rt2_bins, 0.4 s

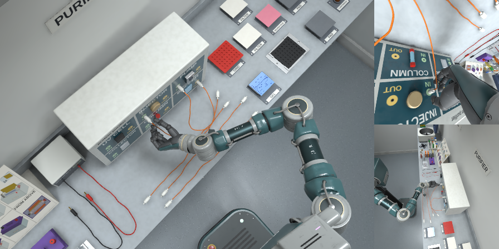R 641 0 198, 100 6 1, -3 60 -80, 20, tips 9 24 124, 21 68 124, 5 48 108, -10 40 66, -21 39 59. Base. Camera 292 161 1483, 20 -19 -96, -66 -76 1

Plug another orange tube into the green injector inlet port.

0 128 128 128 128 128 128 227 128 133 129 129 124 128 128 125 128 128 128 128 128 128 128 128 128 128
